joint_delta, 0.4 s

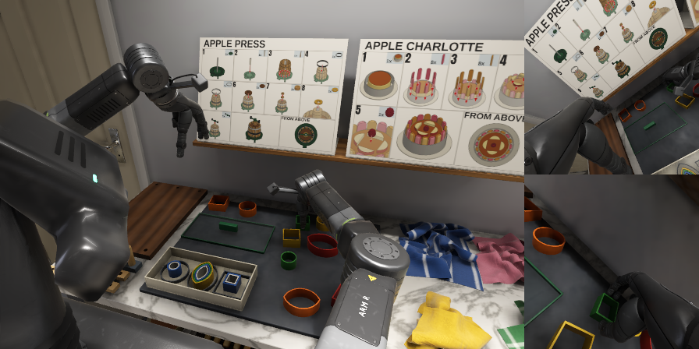R joints 86 15 -83 48 63 -51 29, 726 -103 905, 7 1 -100, 98 19 7, 47, tips 15 16 124, 24 78 125, 6 78 125, -10 40 66, -21 39 60. L joints 112 32 -71 84 74 -97 49, 554 152 1205, 0 0 -100, -100 0 0, 96, tips 15 12 123, 23 -106 124, 6 -106 125, -10 -40 66, -21 -39 60. Torso joints 270. Base. Camera -76 -231 1505, 83 27 -48, 30 -95 -2

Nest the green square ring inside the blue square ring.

R499501499503498501503491t500505500i500495500m500495500r500500500l500500499 Lt500500500i500500500r500500500l500500500 B500500500
